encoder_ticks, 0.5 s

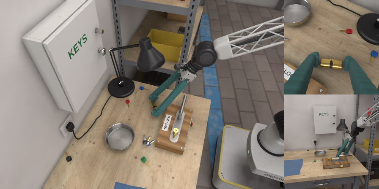R joints -12 7 111 12 31 159, 852 220 34, 48 22 -85, 42 -91 0, 84. Torso joints 170. Camera 682 908 979, 21 -60 -77, -94 -33 -1
1907,2132,3312,2186,2403,3859,84,170

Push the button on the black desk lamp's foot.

1910,2112,3294,2176,2441,3869,84,170
